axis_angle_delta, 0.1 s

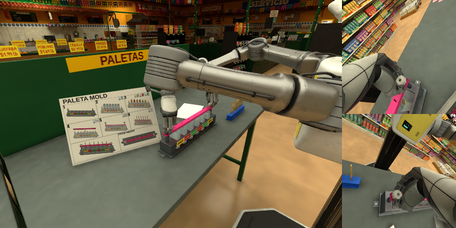R 572 -117 936, 0 -1 -100, -88 48 -1, 24, tips 15 30 134, 25 69 135, 7 71 135, -11 46 60. L 571 273 935, -1 0 -100, 78 -63 0, 23, tips 15 -30 134, 26 -70 135, 6 -69 134, -11 -47 60. Base. Camera 123 742 1328, 60 -67 -44, -75 -67 -1

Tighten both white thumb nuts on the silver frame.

right position: 0.1 0.2 0.0; rotation: 0.09 0.02 -1.00 5.9; gripper: 0.9; thumb: 0.0 1.3 -0.3; index: -0.1 -0.4 -0.1; middle: -0.1 -0.7 -0.2; ring: 0.0 0.0 0.0
left position: 0.0 0.2 0.1; rotation: 0.36 -0.82 0.45 0.5; gripper: 0.8; thumb: -0.2 -1.5 -0.4; index: -0.1 0.6 -0.2; middle: 0.0 0.4 -0.2; ring: 0.0 0.1 0.0
base: 0.0 0.0 0.0
